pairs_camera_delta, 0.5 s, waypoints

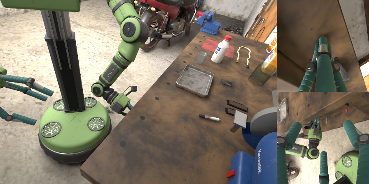R -233 29 379, 75 44 50, -24 88 -42, 76. L 15 122 687, 80 61 -1, -41 55 72, 2. Camera 1315, 13 -72 -68

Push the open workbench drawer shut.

R: position x=+1 y=+1 z=+0 rotation rx=+0.1 ry=+0.0 rz=+0.0 | L: position x=+16 y=+8 z=-8 rotation rx=-0.4 ry=+0.2 rz=-0.3 grip=-2
